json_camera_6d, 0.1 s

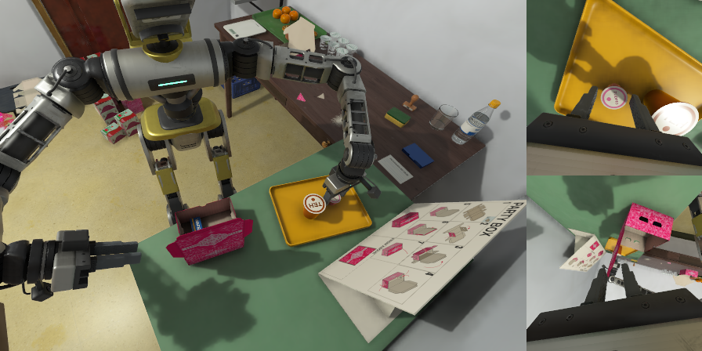R -260 153 510, 79 9 61, -55 -36 76, 27. L 225 68 814, -7 56 82, -86 39 -34, 58. Base. Camera 1570, 7 -56 -82
{"right": {"position": [-0.260, 0.153, 0.510], "rotation": [-0.287, 0.929, 0.234, -0.548, -0.360, 0.755], "gripper": 0.027}, "left": {"position": [0.225, 0.068, 0.814], "rotation": [0.507, 0.731, -0.457, -0.859, 0.386, -0.336], "gripper": 0.058}, "base": [0.000, 0.000, 0.000]}

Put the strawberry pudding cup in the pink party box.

{"right": {"position": [-0.260, 0.153, 0.510], "rotation": [-0.287, 0.929, 0.234, -0.548, -0.360, 0.755], "gripper": 0.027}, "left": {"position": [0.224, 0.070, 0.819], "rotation": [0.508, 0.730, -0.458, -0.859, 0.386, -0.336], "gripper": 0.058}, "base": [0.000, 0.000, 0.000]}
